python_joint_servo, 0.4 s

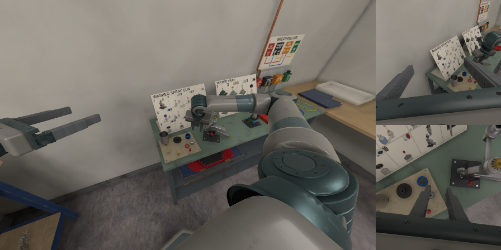R joints 61 68 -71 123 -124 91 103, 536 -434 130, 26 -23 -94, -75 -66 -5, 37. L joints 46 25 -18 132 -115 77 12, 582 36 436, 50 -82 -28, -84 -53 6, 128. Torso joints 744. Camera 121 -51 687, 58 -44 -68, -60 -80 0
right.servo_j([1.065, 1.186, -1.244, 2.153, -2.165, 1.584, 1.804])
right.gripper.move(0.037)
left.servo_j([0.806, 0.432, -0.315, 2.301, -2.008, 1.347, 0.210])
left.gripper.move(0.128)
torso.move(0.744)

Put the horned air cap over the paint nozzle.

right.servo_j([0.974, 1.088, -1.366, 2.157, -2.440, 1.542, 1.788])
left.servo_j([0.806, 0.432, -0.315, 2.303, -2.008, 1.347, 0.210])
